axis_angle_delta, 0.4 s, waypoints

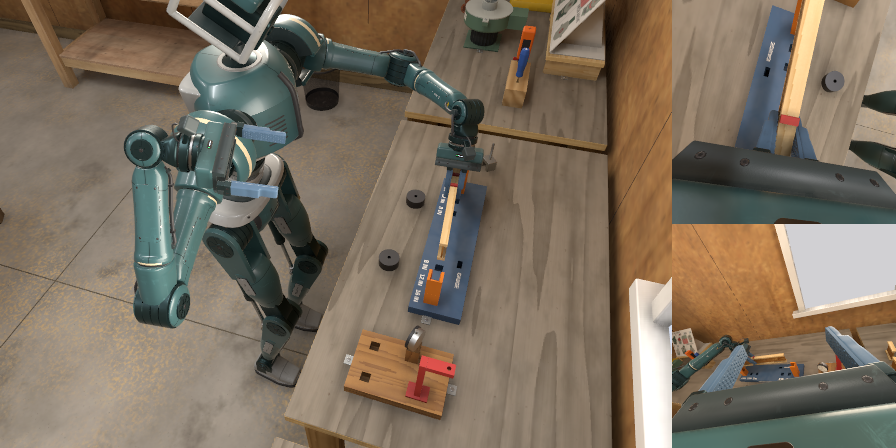R 265 -331 551, 94 29 -19, 27 -96 -11, 110. L 540 61 182, 2 -40 -92, -100 -7 0, 18. Base. Camera 592 -898 1128, -24 61 -75, 94 33 -4

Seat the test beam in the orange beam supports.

right position: 0.0 0.0 0.0; rotation: 0.04 -0.53 0.85 0.1
left position: 0.7 -3.3 -1.4; rotation: -0.10 -0.14 -0.98 3.1; gripper: 0.0
base: 0.0 0.0 0.0
